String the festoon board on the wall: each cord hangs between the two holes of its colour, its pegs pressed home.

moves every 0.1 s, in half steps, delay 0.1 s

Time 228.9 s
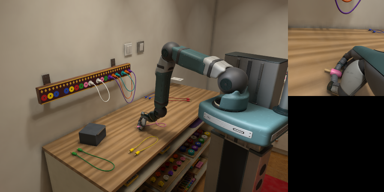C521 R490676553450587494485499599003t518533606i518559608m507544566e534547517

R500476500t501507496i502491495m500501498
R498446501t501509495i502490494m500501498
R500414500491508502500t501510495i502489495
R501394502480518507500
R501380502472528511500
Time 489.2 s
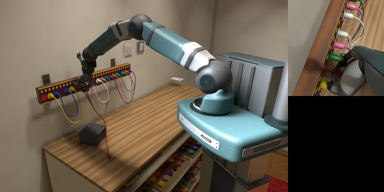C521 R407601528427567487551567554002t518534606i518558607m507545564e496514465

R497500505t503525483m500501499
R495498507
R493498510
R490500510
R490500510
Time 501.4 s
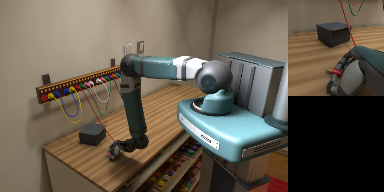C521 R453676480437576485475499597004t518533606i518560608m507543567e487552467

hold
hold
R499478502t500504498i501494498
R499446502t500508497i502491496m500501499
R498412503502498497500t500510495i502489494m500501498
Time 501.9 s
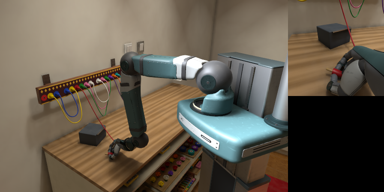C521 R453673480437576485475499597003t518533606i518559608m507543567e487550467

R495390504502496494500m500500497
R491376506501494491500t501510495i502489495m500500497
R487370508504492488500m500501498
R487368508504490488500m500501498
R485368507503492490500
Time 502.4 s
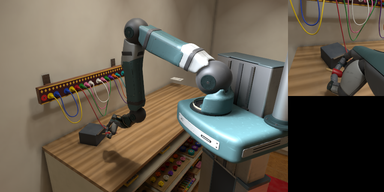C521 R451638481445582484469498595003t518534606i519558608m507545563e496510461

R480370503496498495500
R471376499487506498500
R447396499472516502500
R421416498459528505500
R406432494452536505500
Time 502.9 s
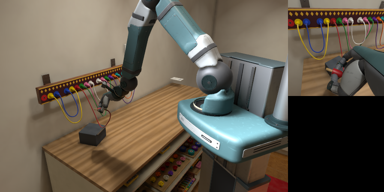C521 R442609481444580476476512596003t518534606i519558608m507545563e510487449

R401440494449540503500
R399442494451542500500
R395446496454544499500
R388458499455546498500
R384476501459548495500
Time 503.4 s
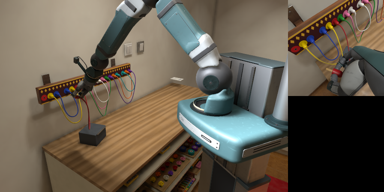C521 R414592479432565467511554584003t518534606i519558608m507545563e509485442

R394504503462550495500
R407528510465552494500
R414542525473546496500
R420546536482534497500
R437536536491520499500
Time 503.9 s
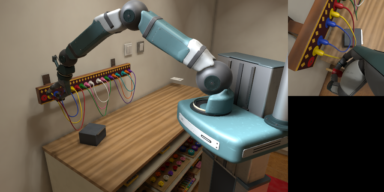C521 R387596483423560480544574551003t518534606i519558608m507545563e492503445

R458520531497510500500
R479508519
hold
hold
hold
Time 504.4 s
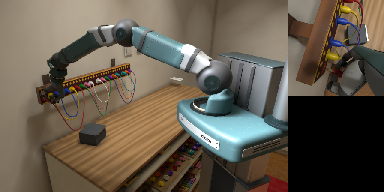C521 R379600488422560483548575546003t518534606i519558608m507545563e484518448

hold
hold
R500500503
hold
hold
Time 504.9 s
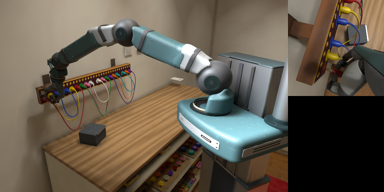C521 R379600488422560483547575546003t518534606i519558608m507545563e484518448

R499502502
hold
hold
hold
hold
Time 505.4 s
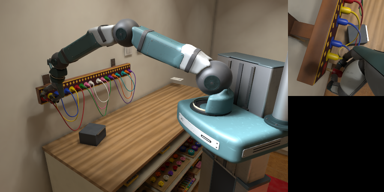C521 R379600488422560483547575546003t518534606i519558608m507545563e484518448

R499506502501498498500
R497508500500496497500
R495506504
R494504505
R495504507500500500500
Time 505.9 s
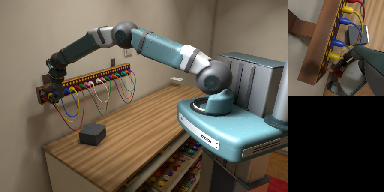C521 R378601489423561482548574547003t518534606i519558608m507545563e484520449

R494502505
R497500505
hold
R499500504
hold
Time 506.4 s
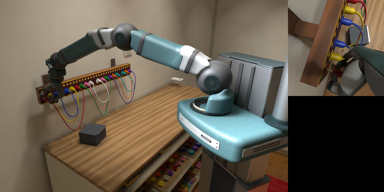C521 R378601490423561482548574547003t518534606i519558608m507545563e483522449

hold
hold
hold
hold
Rt501513494i503486492
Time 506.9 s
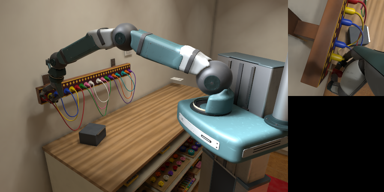C521 R378601490423561482548574547003t518534606i519558608m507545563e483522449

Rt502521488i504479486m500500501
R500502503t503525484i506476482
R500500503t504526483i506476482
R498500506
R495500507i506476482m500500499
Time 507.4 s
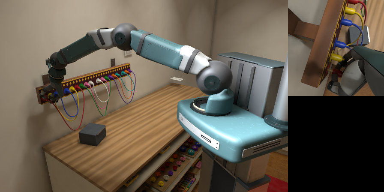C521 R377601490423561482548574547002t518534606i518558608m507545563e483521449

R493500510
R490500510
R489500512
R491500513
R491500513
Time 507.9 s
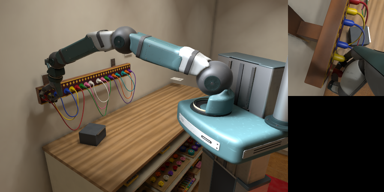C521 R376600491423561483548574547001t518535605i518558608m507545563e482524450

R491500513499500502500
R491500513
hold
hold
hold
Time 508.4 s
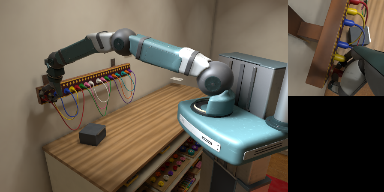C521 R376600491423561483549574547001t517535605i518558608m507545563e482526451

hold
R496500509t504523485i506476483m500500501
R501500506t502514493i503486491m500499504
R501500506t500499500i500502498m500499509
R502500504t500491502i499510500m500501508
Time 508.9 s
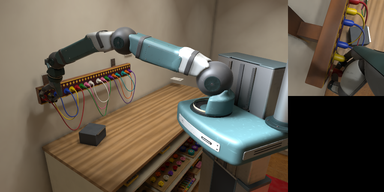C521 R376600491423561484548574547001t518535605i518559608m507544565e482525450

R512502496t500490502i499510500m500500506
R524502487t500490502i499509500m499499505
R527498480500498500500t499497500m499499504
R525492476t500500499i499500500m500500502
R511488481501496498500t500501499i500498500
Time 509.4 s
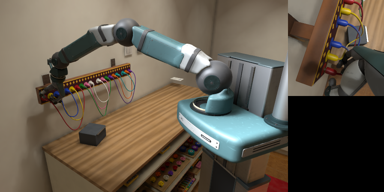C521 R380600488422561482547574547018t517524607i517571607m506543575e485518448

R499484487
R493486493498498499500m500500499
R494490498
R490494507i500499500
R482498514
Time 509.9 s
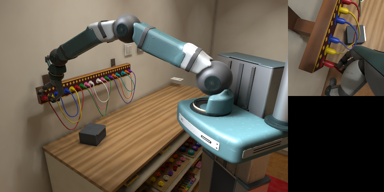C521 R380596485423561481547574548016t517525607i517570608m506544574e485515447

R479502519i500498500
R476500520
R474500523500500503500
R472500529i501496501
hold
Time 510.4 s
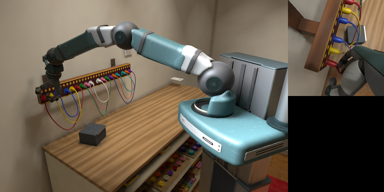C521 R377596485424562482549573547018t517525607i517572607m506544574e483520448

R482504536i501493501
Ri501492501
Ri501491500
R483498524i501492500
hold
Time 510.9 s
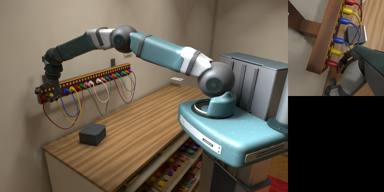C521 R377596486424563483550573547017t517525607i517572608m506544574e483523449

R483500524i502491500
Ri502491499
Ri502491499
Ri502490499
hold
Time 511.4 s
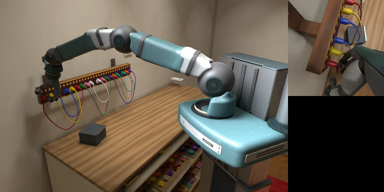C521 R377596486424563483550573547017t517525607i517571608m506544574e483523449

hold
Ri502490499
hold
Ri502489499
Ri502489498
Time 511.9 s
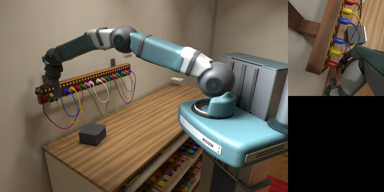C521 R377596486424563483550573547016t517525607i517570608m506544574e483523449

hold
hold
hold
hold
hold
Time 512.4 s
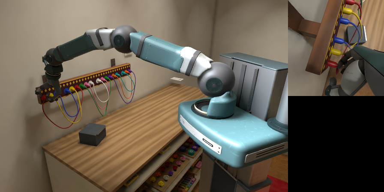C521 R377596486424563483550573547016t517525607i517569608m506544574e483523449

hold
hold
Ri502489498
hold
hold
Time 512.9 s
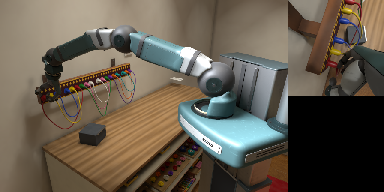C521 R377597486424563483550573547016t517525607i517569608m506544574e483523449

R481496523
hold
hold
hold
hold
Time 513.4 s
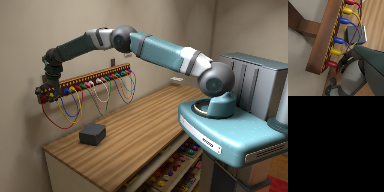C521 R377597486424563483550573547016t517525607i517569608m506544574e483523449

hold
hold
hold
hold
R505496511t499496500i501493499
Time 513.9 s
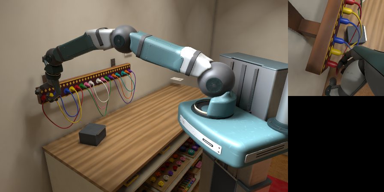C521 R377597486424563483550573547016t517525607i517569608m506544574e483523449

R528494503t498489502i500502502
R552486510499496502500i500505501
R573470515499500502500i500506500
R583464493t500498500i499507500
R583468456498498499500i499506500
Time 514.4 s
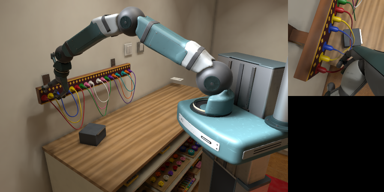C521 R388592487423561483548574547029t515515608i517574609m506544574e489508447

R571480413498490499500
R561492386501486498500
R556500405500488500500
R549502442498492499500
R532504479
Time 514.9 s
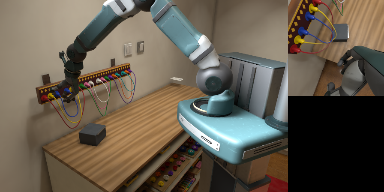C521 R406588464424561478544574551031t516515608i516579609m506544574e503488437

R514504505
hold
hold
hold
R506500519
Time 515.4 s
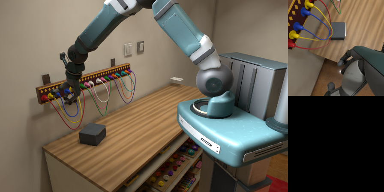C521 R408588461425562477545573552031t516515608i516579609m506544574e505486436

hold
hold
hold
hold
hold
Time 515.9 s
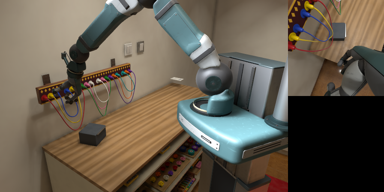C521 R408588463425561476544574551031t516515608i516579609m506544574e505486435

hold
hold
hold
hold
hold
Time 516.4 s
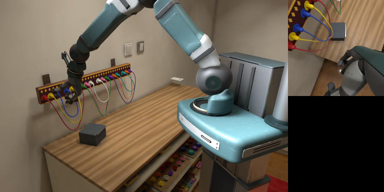C521 R408588463425561476544574551031t516515608i516579609m506544574e505485435

hold
hold
hold
hold
hold
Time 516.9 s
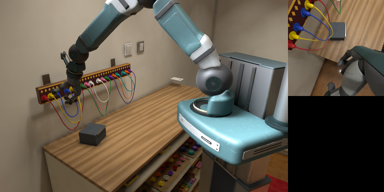C521 R408588462425562477544574551031t516515608i516579609m506544574e505486435

hold
hold
hold
hold
hold
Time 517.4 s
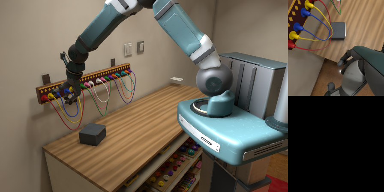C521 R408588462425562477544573551031t516515608i516579609m506544574e505486435

hold
hold
hold
hold
hold
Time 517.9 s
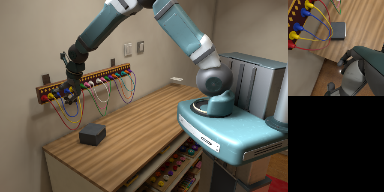C521 R408588462425562477544573551031t516515608i516579609m506544574e505486435

done
